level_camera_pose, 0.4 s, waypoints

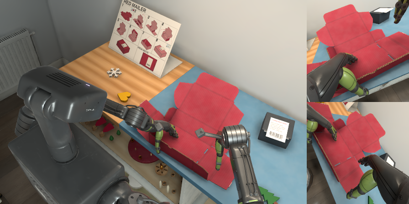R 238 908 612, -5 99 -15, 19 16 97, 96, tips 15 -12 123, 21 106 124, 4 107 126, -12 107 121, -28 105 102. L 56 1007 738, 23 93 -27, -67 -5 -74, 96, tips 15 9 123, 21 -106 124, 4 -107 125, -12 -106 122, -28 -102 104. Base. Camera 1893, 0 72 70, 100 0 0
R560727403495599485519516597096t500500500i500500500m500500500r500500500l500500500 L514752434523593473433495426096t500500500i500500500m500500500r500500500l500500500 B500500500

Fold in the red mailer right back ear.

R577730398501599488491512599096t500501500r500501500 L514753435522593470433492426096t500499500i500499500m500500501r496497499l500498498
